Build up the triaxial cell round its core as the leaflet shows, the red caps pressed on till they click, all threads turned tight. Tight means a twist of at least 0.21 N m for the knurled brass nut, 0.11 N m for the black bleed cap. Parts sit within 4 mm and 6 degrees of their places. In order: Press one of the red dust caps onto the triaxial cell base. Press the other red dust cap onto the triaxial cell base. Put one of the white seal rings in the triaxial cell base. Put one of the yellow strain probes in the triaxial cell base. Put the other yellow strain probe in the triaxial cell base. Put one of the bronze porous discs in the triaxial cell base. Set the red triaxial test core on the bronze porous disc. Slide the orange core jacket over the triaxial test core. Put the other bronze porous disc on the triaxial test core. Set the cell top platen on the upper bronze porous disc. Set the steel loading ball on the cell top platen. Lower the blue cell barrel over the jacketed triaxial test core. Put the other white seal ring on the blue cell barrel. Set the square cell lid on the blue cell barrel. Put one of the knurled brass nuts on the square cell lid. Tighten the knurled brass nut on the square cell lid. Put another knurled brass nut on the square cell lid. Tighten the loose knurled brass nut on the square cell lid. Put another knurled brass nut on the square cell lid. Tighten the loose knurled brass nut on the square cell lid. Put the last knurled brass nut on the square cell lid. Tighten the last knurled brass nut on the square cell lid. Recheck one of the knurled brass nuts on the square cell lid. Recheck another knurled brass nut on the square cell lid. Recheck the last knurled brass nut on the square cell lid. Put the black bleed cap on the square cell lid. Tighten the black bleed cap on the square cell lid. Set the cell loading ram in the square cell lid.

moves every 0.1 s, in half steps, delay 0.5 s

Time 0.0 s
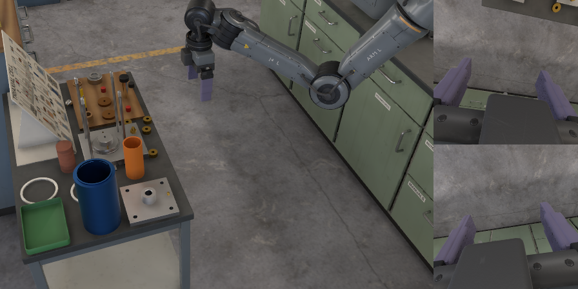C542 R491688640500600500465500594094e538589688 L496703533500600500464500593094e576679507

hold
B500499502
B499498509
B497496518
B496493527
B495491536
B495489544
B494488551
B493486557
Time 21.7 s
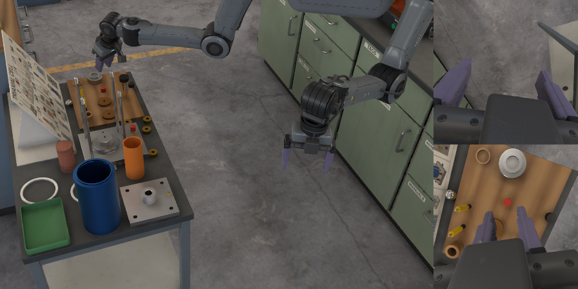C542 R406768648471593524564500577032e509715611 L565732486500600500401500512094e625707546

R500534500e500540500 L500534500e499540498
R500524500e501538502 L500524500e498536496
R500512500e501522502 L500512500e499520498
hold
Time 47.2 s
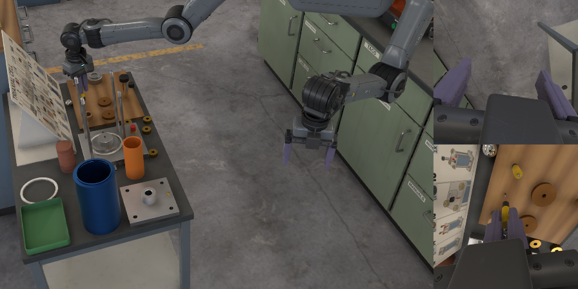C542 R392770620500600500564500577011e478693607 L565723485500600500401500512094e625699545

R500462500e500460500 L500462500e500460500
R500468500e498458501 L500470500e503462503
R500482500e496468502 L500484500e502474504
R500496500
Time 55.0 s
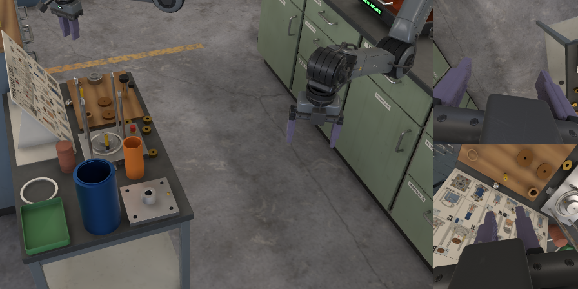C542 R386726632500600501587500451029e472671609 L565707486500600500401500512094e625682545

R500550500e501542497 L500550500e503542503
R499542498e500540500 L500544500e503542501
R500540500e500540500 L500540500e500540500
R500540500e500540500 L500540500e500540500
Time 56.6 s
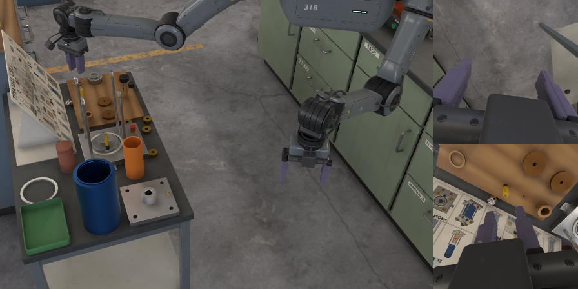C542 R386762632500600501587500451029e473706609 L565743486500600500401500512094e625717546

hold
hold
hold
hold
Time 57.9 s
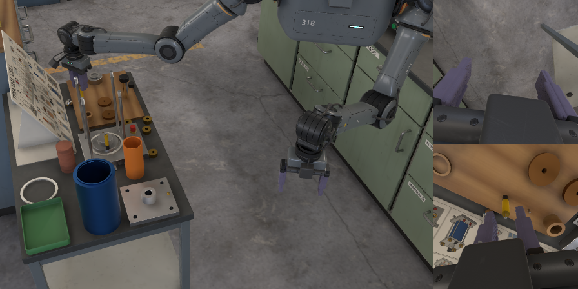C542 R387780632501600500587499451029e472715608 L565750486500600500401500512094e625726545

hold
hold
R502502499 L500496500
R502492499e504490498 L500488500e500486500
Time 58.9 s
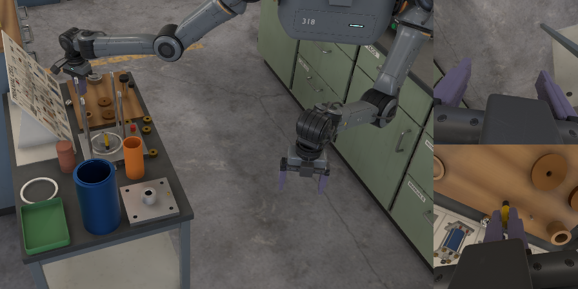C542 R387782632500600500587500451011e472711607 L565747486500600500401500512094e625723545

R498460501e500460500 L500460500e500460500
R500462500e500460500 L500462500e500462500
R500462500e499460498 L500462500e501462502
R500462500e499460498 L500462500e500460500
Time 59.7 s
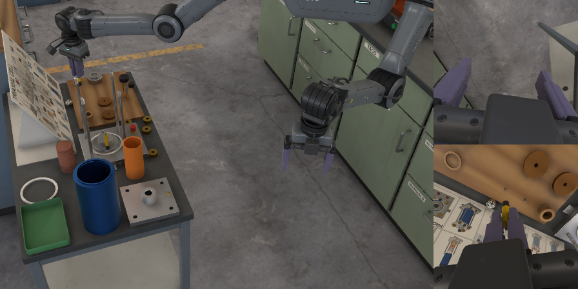C542 R387762632500600500587500451011e472694607 L565728486500600500401500512094e625705545

R500476500e498462501 L500478500e502466504
R500490500e497478499 L500490500
hold
hold
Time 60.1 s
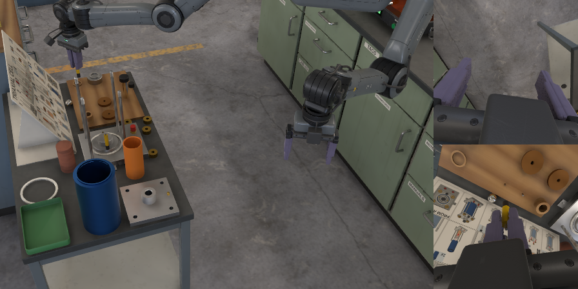C542 R387754632500600500587500451011e472685607 L565719485500600500401500512094e625696545

hold
hold
R509500476
R522500449
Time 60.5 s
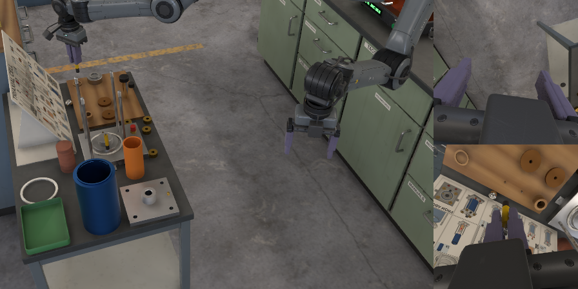C542 R387751632500600500587500451011e471679607 L565716485500600500401500512094e625691545

R536504421500504500500
R543504408500506500500
R544504400500508500500
R544504399499512498500
R541506398497514499500
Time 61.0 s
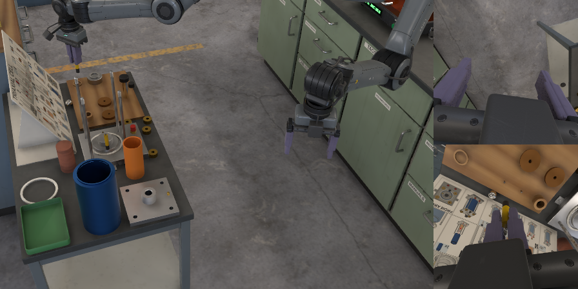C542 R388750629500600500587500451011e475684605 L565716486500600500401500512094e625692545

R542510399500514500500
R548524408500512500500
R550542418499508498500
R544560435499506498500
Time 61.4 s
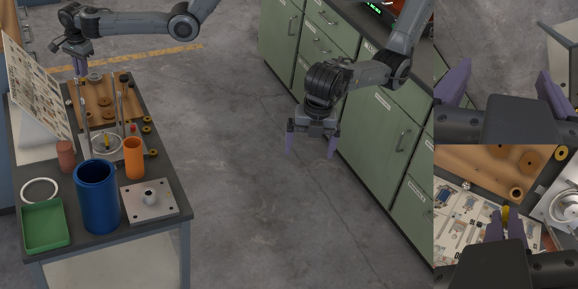C542 R398751609499600500584501446011e487693597 L565716485500600500401500512094e625692545

R533568455
R518560477
R507544491e509500485
R500522500
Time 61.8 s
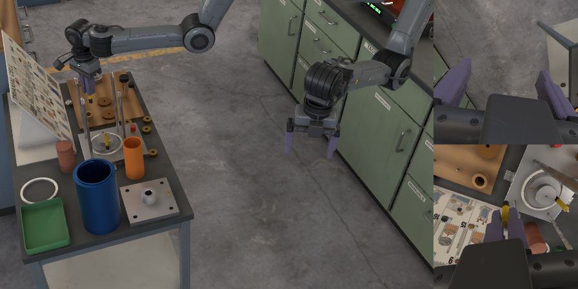C542 R406754590499600500579501439011e494696593 L565716485500600500401500512094e625692545

R501506502
hold
hold
R501510502
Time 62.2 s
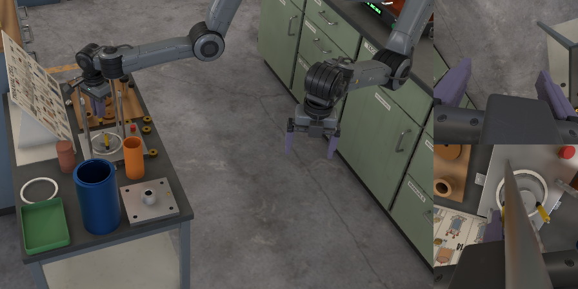C542 R414768579500600500577500436011e500698585 L565716485500600500401500512094e625692545

R501522502
R500524500
R500520500
R501518502
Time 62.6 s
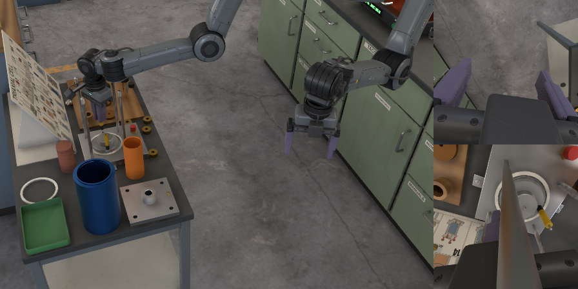C542 R414771579500600500577500437011e501698585 L565716485500600500401500512094e625692545

R500518500
hold
hold
hold
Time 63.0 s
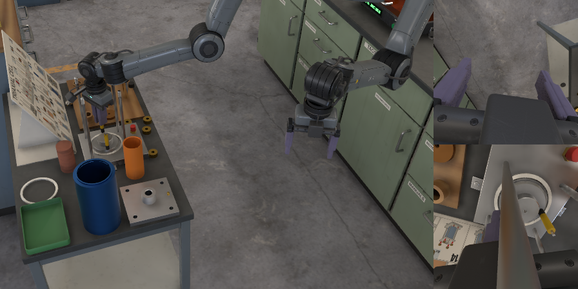C542 R414775579500600500577500436011e500698584 L565716485500600500401500512094e625692545

R500502500500500500510
R500502500500500500509
hold
hold
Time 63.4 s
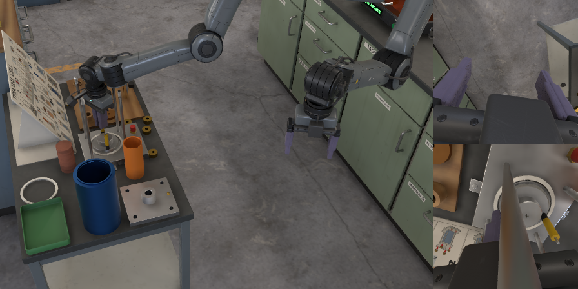C542 R414777579500600500577500436011e499697583 L565716485500600500401500512094e625692545

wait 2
R500494500
R500474500
R501450502
R499422503
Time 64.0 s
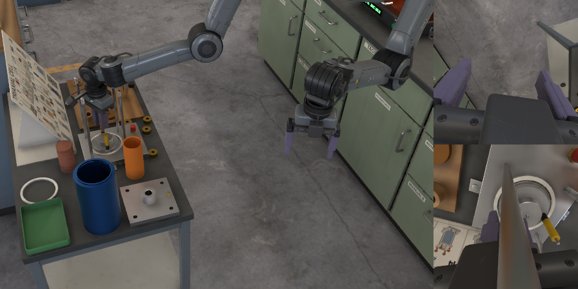C542 R414778579500600500577500436020e499697583 L565716485500600500401500512094e625692545

R499404503
R500396500
R500402504500500500508
R494424522500494500500
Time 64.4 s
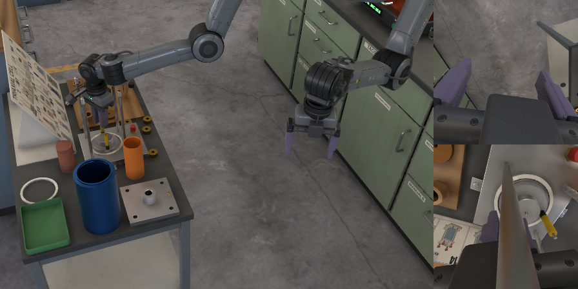C542 R414774579500600500577500436020e500698583 L565716485500600500401500512094e625692545

R486450543499486498539
R477486569499474498500
R476514586500462500539
R493528596500456500500
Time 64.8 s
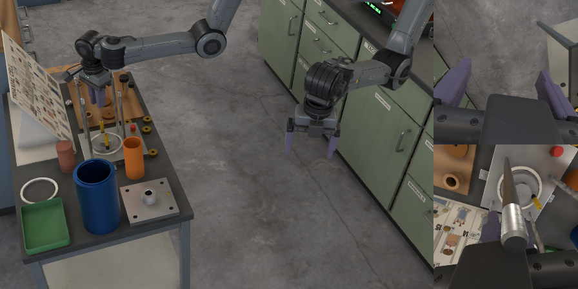C542 R414750580499600500577501437020e501699594 L565716485500600500401500512094e625691545

R511534596502456499500
R522548582502460499500
R522564562500468500500
R515584535501482502500
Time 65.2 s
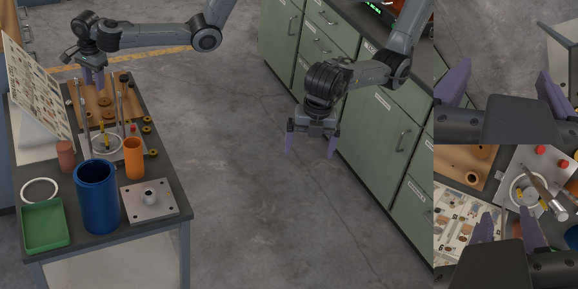C542 R410746594500600499588500453054e498698598 L565716485500600500401500512094e625692545

R506598513
R501598502e488496488
R499588498
R500566500
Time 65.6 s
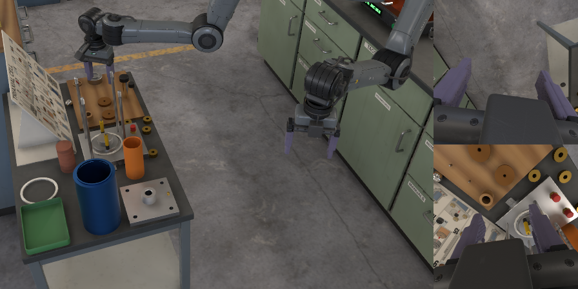C542 R413756612500600499598500481064e501699599 L565716486500600500401500512094e625692545

R499544498
R497522499
hold
hold
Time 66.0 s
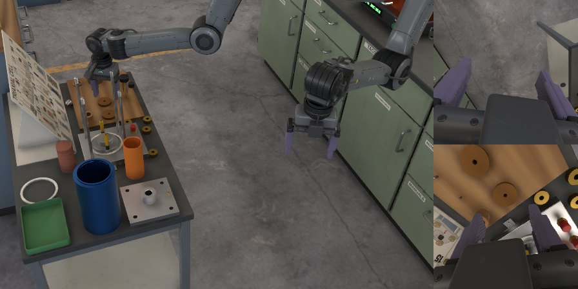C542 R414777613500600500599500484064e499698596 L565716485500600500401500512094e625692545

hold
R502518499
R500534500499500498500
R500536500
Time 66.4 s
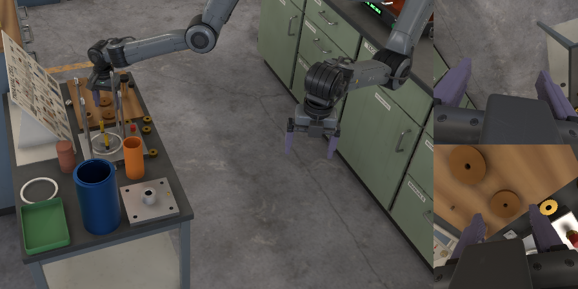C542 R414783613500600500599500483064e497697596 L565716485500600500401500512094e625692545

R498532501500500500476
R502530499
R500524500
R500514500
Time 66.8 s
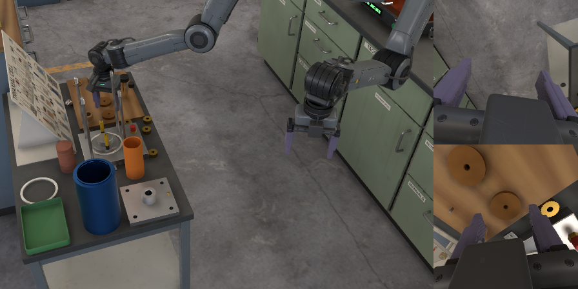C542 R414787613500600500599500484064e495697596 L565716485500600500401500512094e625692545

hold
hold
hold
hold
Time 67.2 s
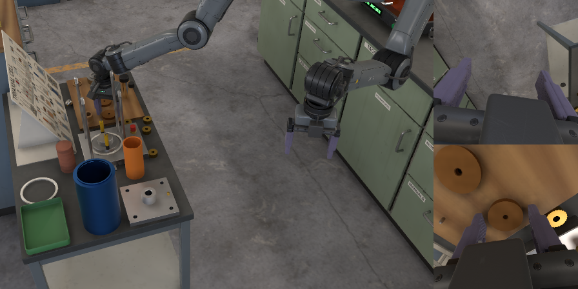C542 R414794613500600500599500484050e491694597 L565716485500600500401500512094e625692545

R501502502 L500494500
R501488502e499482503 L500482500e500484500
R501470502e499464503 L500466500e500466500
R498454501e503458501 L498456501e500456500
R497452499e504460498 L498454501e500458500
R500460500e500460500 L500460500e501460502
R502474499e496464502 L500476500e502470504
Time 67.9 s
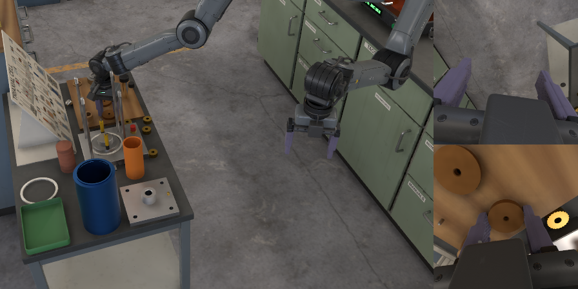C542 R414794613500600500599500484049e491694597 L565716485500600500401500512094e625691545

hold
hold
hold
hold
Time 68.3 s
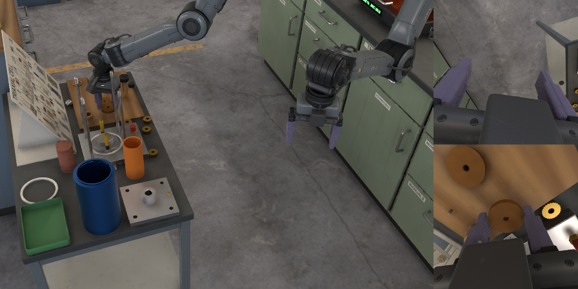C542 R414784613500600500599500484049e491684597 L565705486500600500401500512094e625681545

hold
R497472499
R497440499
R500416500
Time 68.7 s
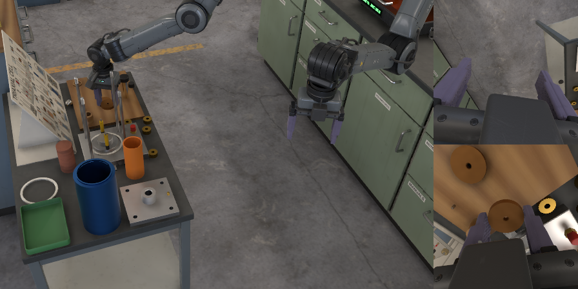C542 R414782613500600500599500484049e491682597 L565704486500600500401500512094e625679545

R500400500
R500390500 L500500500
R500388500
R500392500
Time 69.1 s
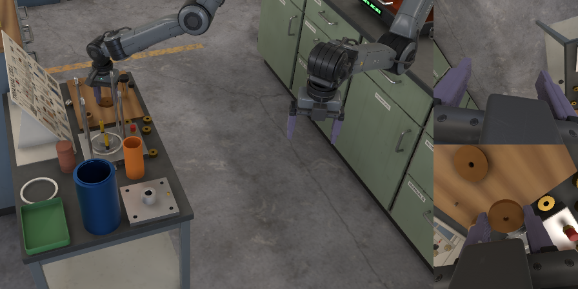C542 R414775613500600500599500483049e494684596 L565704486500600500401500512094e625679545

R498398494499498498500
R488418472499486498500
R479442446499474498500
R478468418500460500500
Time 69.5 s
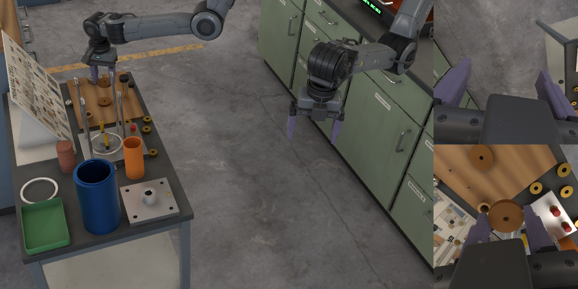C542 R414752613499600500599501483049e502687598 L565704485500600500401500512094e625679545

R485484400500450500500
R506492393500446500500
R525496396500448500500
R535510404498454501500
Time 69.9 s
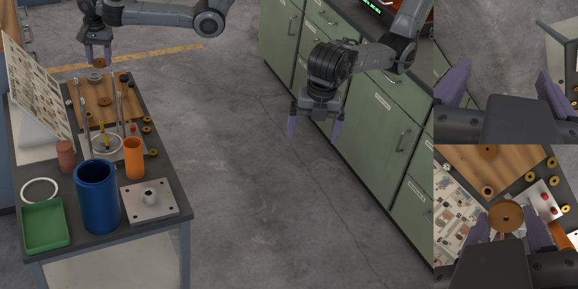C542 R411734607500600500600500494049e500686600 L565704486500600500401500512094e625679545

R531528415497460499500
R520560441499476498500
R511588469500492500500
R504604489
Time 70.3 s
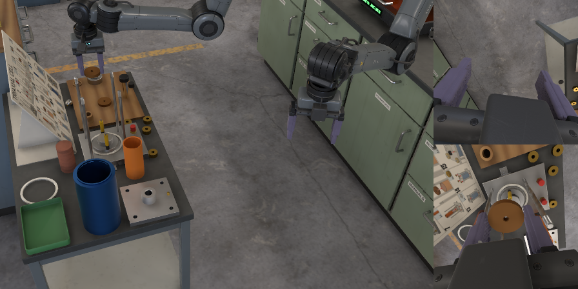C542 R412732584500600501595500533049e501687595 L565704485500600500401500512094e625679545

R502608499
R498602501
R498592501e482494494
R499572503
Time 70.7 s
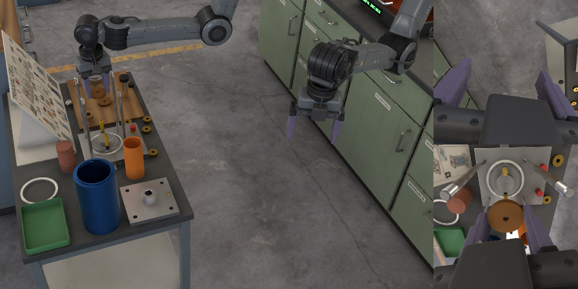C542 R418744571501600500586499551049e505688590 L565704485500600500401500512094e625679545

R500548504
R498522501
R498506501
R499500503500500500500
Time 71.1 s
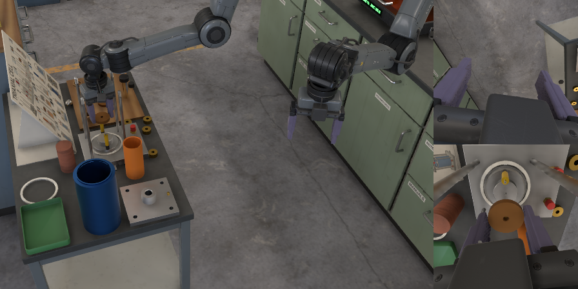C542 R418765570501600500586499551049e504687587 L565704485500600500401500512094e625679545

hold
hold
R500500500
hold
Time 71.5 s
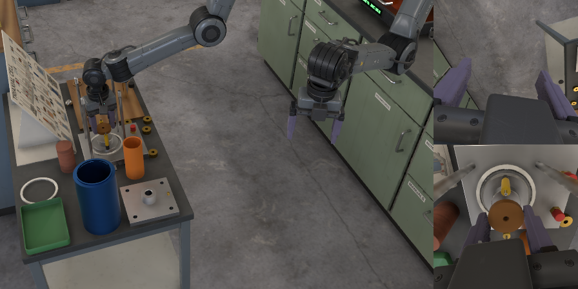C542 R418774570500600500586500550049e500686587 L565704485500600500401500512094e625679545

Re499500509
hold
R499500503e499500513
R500500500
R500500500500498500500
hold
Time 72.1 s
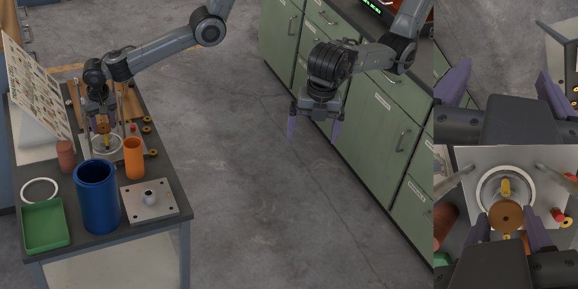C542 R418774570500600500586500550049e500686587 L565704486500600500401500512094e625679545

hold
R498514501
R501528502501500502500
R501528502
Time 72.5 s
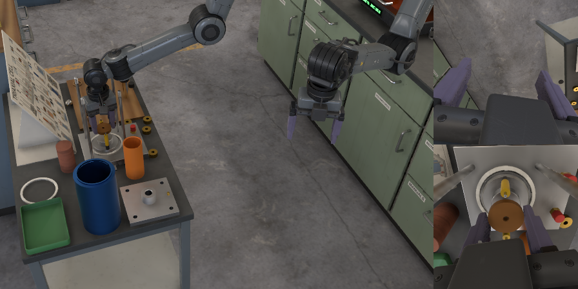C542 R418774571500600500586500551049e500686589 L565704486500600500401500512094e625679545

R502524499
R500518500
R498514501
R498508501
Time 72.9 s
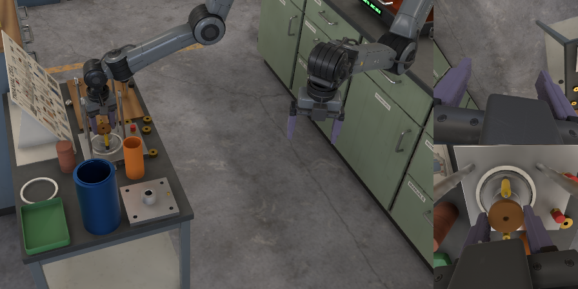C542 R418776571500600500586500551049e499686589 L565704486500600500401500512094e625679545

hold
hold
R502502499500500500510
R502502499500500500509
